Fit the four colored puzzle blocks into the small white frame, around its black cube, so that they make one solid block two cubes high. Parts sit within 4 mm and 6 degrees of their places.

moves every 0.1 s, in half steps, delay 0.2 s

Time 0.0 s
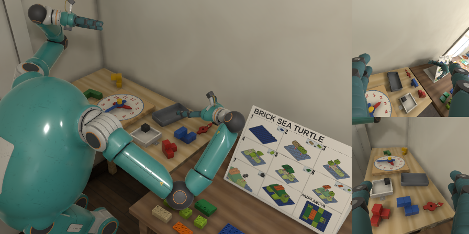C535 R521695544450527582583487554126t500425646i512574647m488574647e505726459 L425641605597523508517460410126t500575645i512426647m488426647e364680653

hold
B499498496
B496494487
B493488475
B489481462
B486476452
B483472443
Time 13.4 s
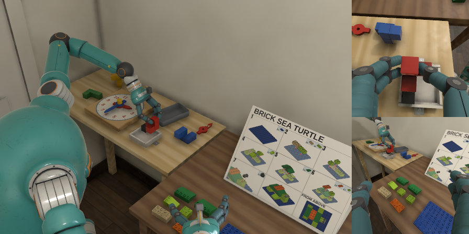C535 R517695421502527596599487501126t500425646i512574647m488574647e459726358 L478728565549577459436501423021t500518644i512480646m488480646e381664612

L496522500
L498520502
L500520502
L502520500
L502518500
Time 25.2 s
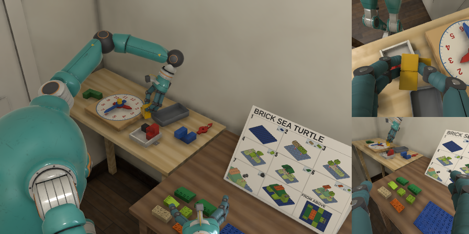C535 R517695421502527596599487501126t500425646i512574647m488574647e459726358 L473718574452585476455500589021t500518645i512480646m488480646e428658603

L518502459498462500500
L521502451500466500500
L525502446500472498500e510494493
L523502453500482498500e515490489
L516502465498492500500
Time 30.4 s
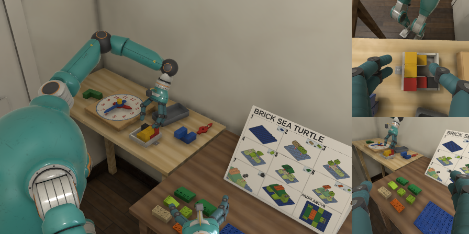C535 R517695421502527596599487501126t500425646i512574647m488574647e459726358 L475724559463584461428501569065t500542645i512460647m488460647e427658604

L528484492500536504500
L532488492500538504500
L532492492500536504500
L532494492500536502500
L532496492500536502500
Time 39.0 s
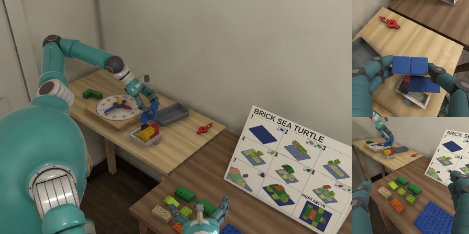C535 R517695421502527596599487501126t500425646i512574647m488574647e459726358 L477716569562577484476499403049t500533645i512467646m488467646e374666611

L478506505500538500500
L476508505500536500500
L474510505500532502500
L472510508500524502500e486500495
L474510507500516500500
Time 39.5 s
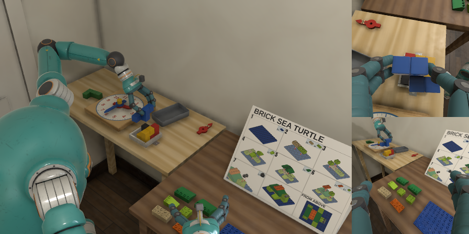C535 R517695421502527596599487501126t500425646i512574647m488574647e459726358 L470718570551577462442498418049t500533645i512467646m488467646e368671610

hold
L496502500
L500500500
hold
L502500500
L512502491
L523504481
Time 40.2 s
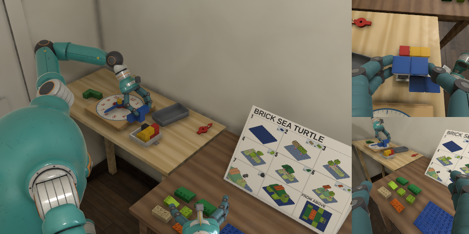C535 R517695421502527596599487501126t500425646i512574647m488574647e459726358 L466720571547577457434498424049t500533645i512467646m488467646e365671609

L523512481
L515520487
L508522494
L502524498
L500524500
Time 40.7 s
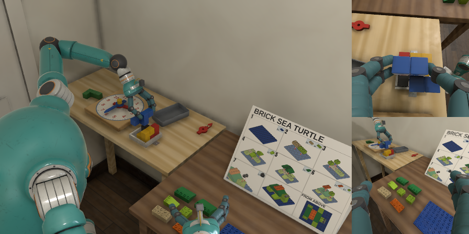C535 R517695421502527596599487501126t500425646i512574647m488574647e459726358 L470722568547577457435498424049t500533645i512467646m488467646e371668611

L500524498
L500524498
L500522500
L502524500
L502524500
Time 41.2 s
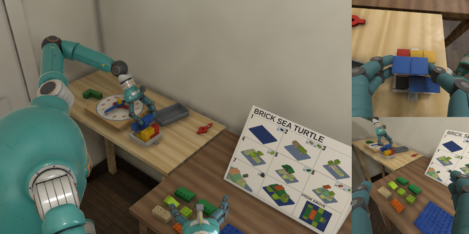C535 R517695421502527596599487501126t500425646i512574647m488574647e459726358 L471729567547577457435498424049t500533645i512467646m488467646e372667611

L500524500502500500500
L498524500
L498522500
L500518502
L500512502
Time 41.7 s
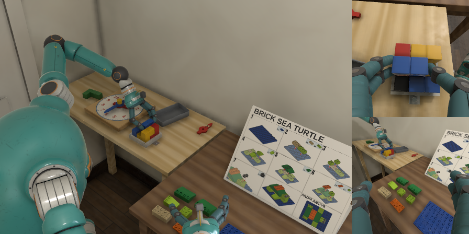C535 R517695421502527596599487501126t500425646i512574647m488574647e459726358 L471736567547578458435498424049t500533645i512467646m488467646e375666611

L500504500
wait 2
L500502500t500487497i500511498m500511498
L500500500t500499500i500501500m500500501
Lt500501500i500499500m500499500
Lt500502500i500497500m500497500
Lt500503500i500496500m500496500
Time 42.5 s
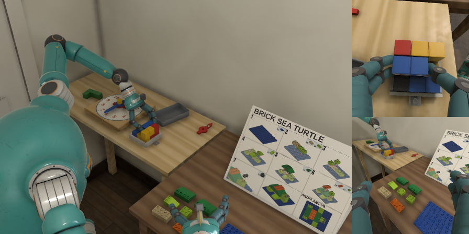C535 R517695421502527596599487501126t500425646i512574647m488574647e459726358 L471738567547577458435498424050t500533645i512467646m488466646e376666612

Lt500506500i500494500m500494500
Lt500506500i500496500m500496500
Lt500504500
L500496500
L496486504
L490470509t500504500i500496500m500496500
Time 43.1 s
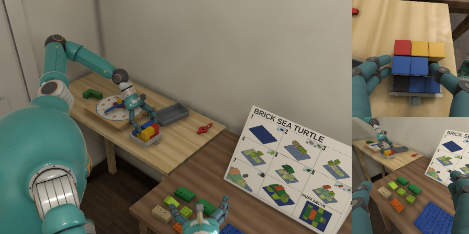C535 R517695421502527596599487501126t500425646i512574647m488574647e459726358 L471738567547578458435498424064t500541645i512460646m488460647e376666612

L483448515500498500500t500513500i500487500m500488500
L475434523498496502500t500517500i500482500m500483500
L464436536497486510500t500514500
L457446549497476516500
L457466551497472520500i500497500
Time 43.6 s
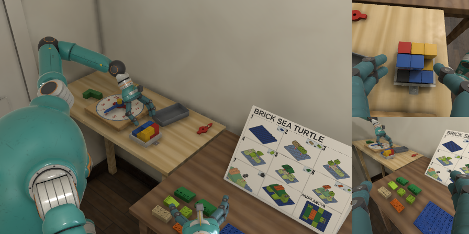C535 R517695421502527596599487501126t500425646i512574647m488574647e459726358 L468729570547578458435498424077t500548645i512453647m488454647e367668610

L459482548497470520500e467512486
L459490546497468520500e469510486
L459494548497468520500e477506487
L459498548497470522500
L459498548497470520500
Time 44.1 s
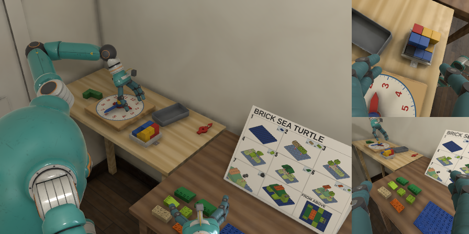C535 R517695421502527596599487501126t500425646i512574647m488574647e459726358 L456719584543585468460486410099t500559645i512442647m488443647e356672605

L459498548497470520500
L459498548497470520500
L459500548497468522500
L459502546497468522500e494496494
L459502548497470520500e492498494
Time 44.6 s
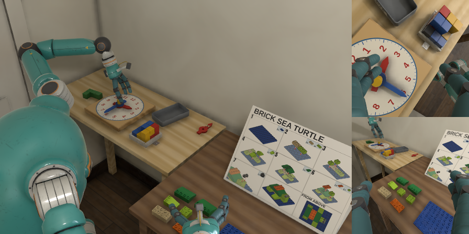C535 R517695421502527596599487501126t500425646i512574647m488574647e459726358 L444718598533591477491479403099t500559645i512442647m488443647e350670602

L459500548497470520500e496494496
L459502548497468522500e498492498
L459502548497470520500
L459502548497470520500
L459502550497468522500
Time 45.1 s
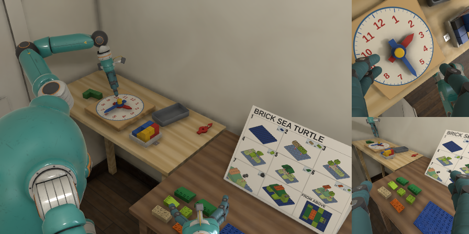C535 R517695421502527596599487501126t500425646i512574647m488574647e459726358 L432719612521596482525477406099t500559645i512442647m488443647e349669600

L461504548497470522500
L459504548497470520500
L459504548497470520500e510494505
L459506550497468520500
L459510550497468520500
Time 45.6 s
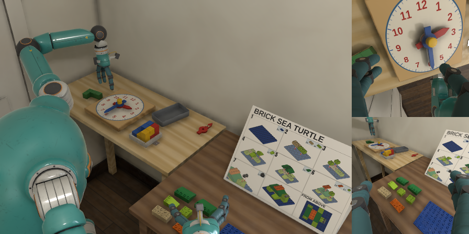C535 R517695421502527596599487501126t500425646i512574647m488574647e459726358 L421720625506598483554482418099t500559645i512442647m488443647e350665601

L459512548497470522500
L459514548497470522500
L457520549499472520500
L457528547499478514500e519502511
L462534540499486510500e515508509
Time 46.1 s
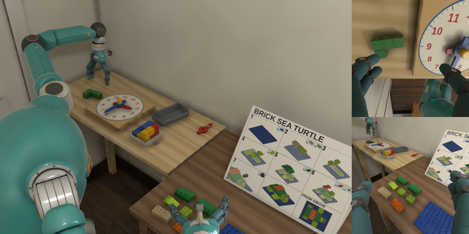C535 R517695421502527596599487501126t500425646i512574647m488574647e459726358 L409722639492598480579493438099t500559645i512442647m488443647e356662603

L473536526
L487532513502498502500
L494518504
hold
hold
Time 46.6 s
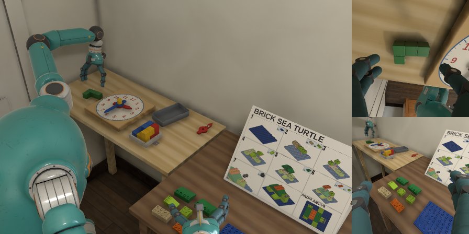C535 R517695421502527596599487501126t500425646i512574647m488574647e459726358 L400731648487597477586500449099t500559645i512442647m488443647e359663605

L500500500
L500504500
L502514498
L504526496
L502538496500502500500
